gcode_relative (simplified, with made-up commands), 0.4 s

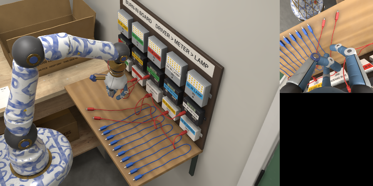R 450 34 130, -6 15 -99, 81 59 4, 28, tips 0 28 102, 16 10 146, -17 10 147. Base. Camera 25 -831 1053, 40 61 -68, 85 -53 2

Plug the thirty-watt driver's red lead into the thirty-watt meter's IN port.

G91 G1 X-27.4 Y43.1 Z-21.4 A6.7 B-3.3 C41.8 S28.1
